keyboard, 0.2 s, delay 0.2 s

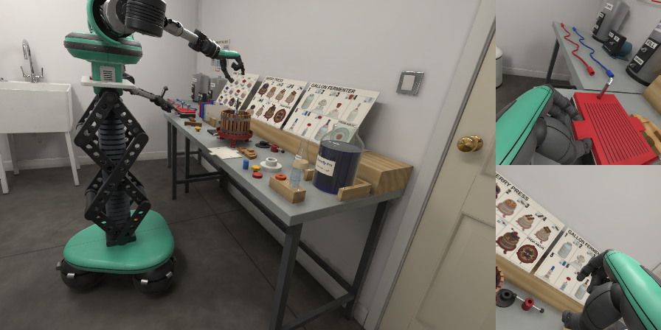R -46 37 1202, 44 86 25, 75 -51 42, 32, tips 15 14 124, 15 79 125, 6 44 74, -10 40 66, -22 39 59. L -517 355 2004, 73 53 42, 51 -1 -86, 15, tips 15 -25 124, 15 -64 126, 7 -45 63, -10 -43 56, -22 -42 50. Base. Camera 1184, 4 35 94, 99 -10 0

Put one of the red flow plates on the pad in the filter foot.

R> x1 L> d5 r16 s3 i1 e1 j3 z6 thumb 0 4 0 index 0 -5 0 middle 0 1 2 ring 0 1 1
